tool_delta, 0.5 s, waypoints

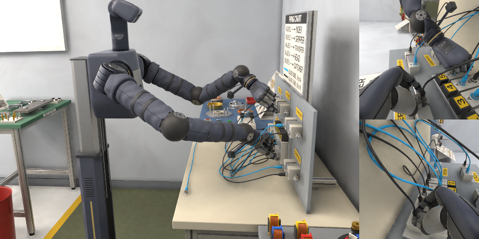R 372 528 1353, 76 64 -4, 5 0 100, 1, tips 15 35 124, 16 59 126, 7 45 63, -10 43 56, -22 42 51. L 380 344 1408, 75 64 -14, 18 0 98, 2, tips 16 -35 124, 18 -59 126, 6 -45 63, -10 -43 56, -22 -41 51. Base. Camera 604, -1 26 97, 100 3 0

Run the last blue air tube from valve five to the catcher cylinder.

R452488426519499517506t500494500i499505500m500497506r500497505l501498506 L520548437478499480506t499504501i498496500m500501506r500502506l500501503 B500500500
